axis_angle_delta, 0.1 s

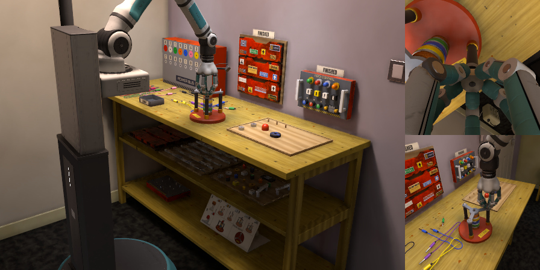R 568 90 163, 0 0 -100, -100 3 0, 22, tips 0 -18 147, 17 -5 146, 11 16 146, -11 16 147, -19 -6 146. Base. Camera -574 -1649 704, 51 79 -35, 84 -54 1

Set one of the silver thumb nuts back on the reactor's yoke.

position: 0.0 0.1 -0.5; rotation: -0.06 0.06 -1.00 1.0; gripper: 0.8; thumb: 0.0 1.2 -0.6; index: -1.4 0.3 -0.8; middle: -1.2 -1.1 -0.8; ring: 1.0 -1.4 -0.9; little: 1.4 0.8 -0.8
base: 0.0 0.0 0.0
